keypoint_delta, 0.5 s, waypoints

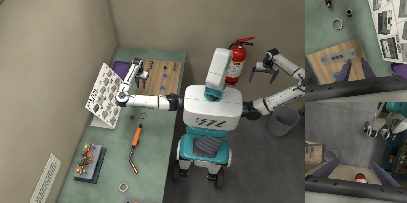R 655 1381 1106, 0 100 0, -98 0 18, 128. L -197 1486 1193, 0 100 -1, -94 0 35, 39. Base. Camera 1600, -6 82 57, 100 7 0

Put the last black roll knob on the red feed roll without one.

R500500500500500500500500500 L602517647500500471506499534 B500500500
